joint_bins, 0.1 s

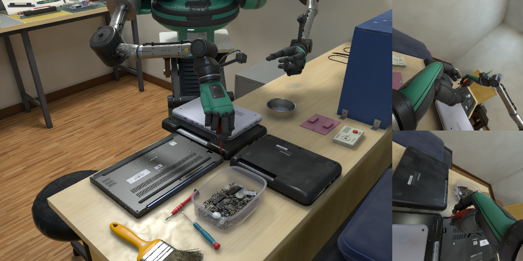R joints 68 19 -66 86 36 -76 44, 583 3 96, -5 -5 -100, 97 25 -6, 9, tips 16 33 124, 24 57 125, 6 57 124, -10 43 56, -22 42 51. L joints -66 59 31 138 41 22 95, 363 211 207, 37 -93 -2, -93 -36 -3, 42, tips 15 -18 124, 23 -75 126, 6 -75 125, -10 -40 66, -21 -39 60. Torso joints 228. Base. Camera 1373 -137 584, -85 8 -51, 11 99 -2

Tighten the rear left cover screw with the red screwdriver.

127 121 129 125 115 113 156 2 128 128 128 128 128 128 128 128 128 128 128 128 128 128 128 128 128 128 128 128 128 128 112 128 128 128 128 128 128 128 128 128 128 128 128 128 128 128 128 128 128 128
